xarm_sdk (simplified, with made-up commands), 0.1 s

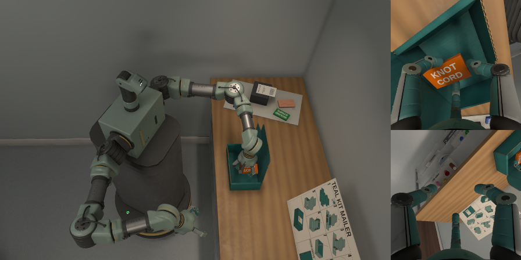R 495 -299 1061, 33 34 -88, 63 62 47, 81, tips 0 -49 146, 42 24 147, -42 24 147. L 571 117 932, 0 0 -100, -88 -47 0, 53, tips 0 30 145, 32 -17 146, -32 -18 146. Base. Camera 678 -665 2356, -26 51 -82, 89 45 0
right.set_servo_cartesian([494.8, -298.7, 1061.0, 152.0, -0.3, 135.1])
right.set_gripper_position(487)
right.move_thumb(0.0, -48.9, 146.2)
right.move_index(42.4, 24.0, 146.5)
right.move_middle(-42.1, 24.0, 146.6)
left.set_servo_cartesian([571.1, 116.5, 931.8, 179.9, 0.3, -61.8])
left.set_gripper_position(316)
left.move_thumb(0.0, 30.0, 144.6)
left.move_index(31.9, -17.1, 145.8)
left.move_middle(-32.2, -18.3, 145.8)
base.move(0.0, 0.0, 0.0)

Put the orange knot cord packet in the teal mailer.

right.set_servo_cartesian([494.8, -297.4, 1061.4, 152.1, -0.2, 135.1])
right.set_gripper_position(489)
right.move_thumb(0.0, -49.5, 146.7)
right.move_index(42.5, 24.2, 146.5)
right.move_middle(-42.2, 24.7, 146.0)
left.set_servo_cartesian([573.2, 116.6, 884.3, 180.3, -0.1, -62.1])
left.set_gripper_position(224)
left.move_thumb(0.0, 28.2, 144.0)
left.move_index(5.2, -14.0, 136.8)
left.move_middle(-5.7, -14.4, 137.3)
base.move(0.1, 0.0, 0.0)
